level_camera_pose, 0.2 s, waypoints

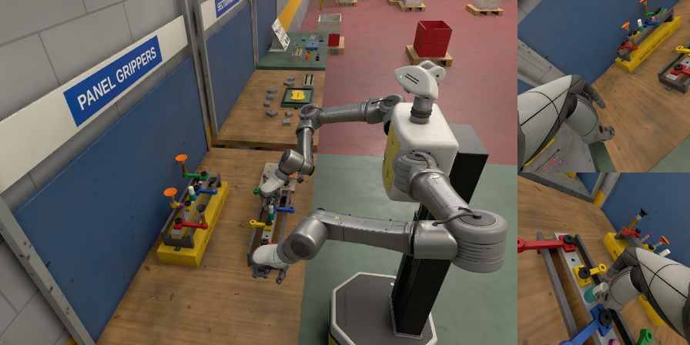R 3 989 1112, -1 100 1, -91 -1 -42, 6, tips 16 35 134, 17 66 135, 7 48 68, -11 46 60. L -11 801 611, 0 100 0, 93 0 -38, 26, tips 14 -21 134, 16 -80 136, 7 -47 80, -11 -44 71. Base. Camera 1134, -3 58 81, 100 5 0
R501747528499600501409499458006t500500500i500500500m500500500r500500500 L497700403500600500593500462026t500500500i500500500m500500500r500500500 B500500500

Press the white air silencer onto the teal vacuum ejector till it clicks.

R501747528499600501409499458000t501529488i505472487r500499500 Li499500500
